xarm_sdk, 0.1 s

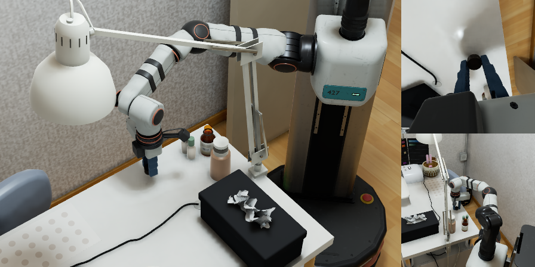R 393 -491 45, 0 0 -100, -80 -60 0, 26. Camera 1530 -209 1348, -70 -9 -71, -13 99 0
arm.set_servo_cartesian([393.3, -490.6, 44.7, 179.8, 0.1, -53.2])
arm.set_gripper_position(232)

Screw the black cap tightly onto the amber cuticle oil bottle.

arm.set_servo_cartesian([393.0, -491.2, 47.0, 179.8, 0.1, -53.2])
arm.set_gripper_position(0)
